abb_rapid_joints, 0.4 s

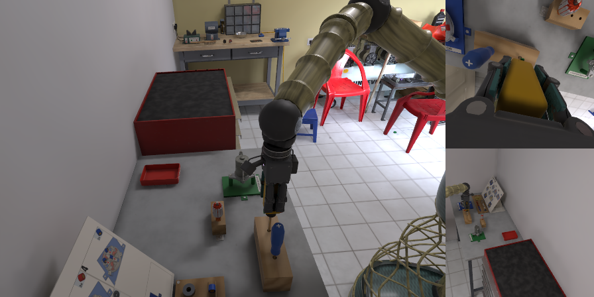R joints 124 0 59 83 -49 -70 51, 723 215 202, 0 0 -100, 25 -97 0, 42. Torso joints 574. Camera 729 699 695, 20 -79 -57, -98 -22 -4
MoveAbsJ [124.3,0.1,59.4,83.2,-49.3,-69.7,51.1], vmax, fine, tool0;
g_MoveTo 41.6;
Set_torso [573.7];

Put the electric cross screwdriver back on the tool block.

MoveAbsJ [123.4,0.1,59.5,83.4,-50.3,-69.3,51.6], vmax, fine, tool0;
g_MoveTo 31.6;
